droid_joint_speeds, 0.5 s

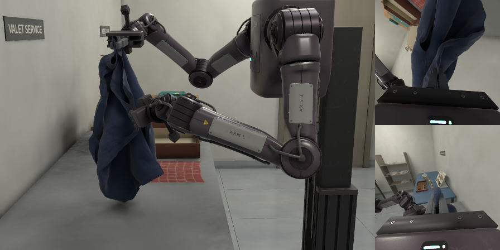R joints 47 34 -18 99 -70 17 56, 546 -40 538, 18 97 -17, 98 -18 0, 7. L joints -3 17 -7 119 -50 -14 51, 490 7 341, 55 -81 -19, 73 58 -36, 3. Torso joints 876. Base. Camera 346 1251 571, -1 -98 -21, -100 1 0

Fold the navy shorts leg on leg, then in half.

[-0.18, 0.05, 0.02, 0.05, 0.05, 0.03, -0.11, 0.94, 0.10, 0.16, 0.02, 0.13, -0.07, -0.15, -0.09, 1.00, 0.000, 0.000, 0.000, 0.000]
